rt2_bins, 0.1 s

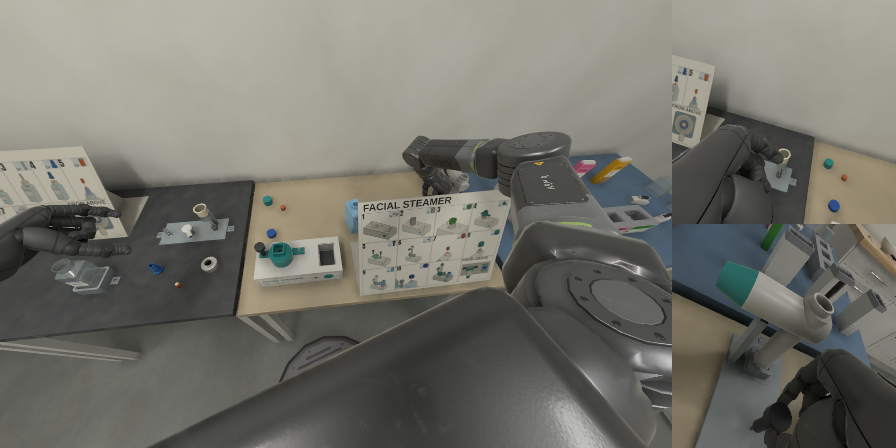R 434 -567 79, 0 0 -100, -55 -84 0, 11, tips 15 29 124, 16 66 125, 6 44 68, -10 40 60, -21 41 54. L 405 237 369, 18 -69 -70, -97 -25 0, 54, tips 16 0 125, 15 -93 126, 6 -44 74, -10 -40 66, -22 -39 59. Base. Head -23 54. Camera 60 -29 690, 53 -23 -81, -39 -92 0

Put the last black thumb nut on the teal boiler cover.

0 127 133 146 128 128 140 255 128 128 128 128 128 128 128 128 126 128 129 127 128 128 127 128 128 128 128 128 128 111 128 128 128 128 128 128 128 128 128 128 128 128 128 128 128 128 128 128 128 128
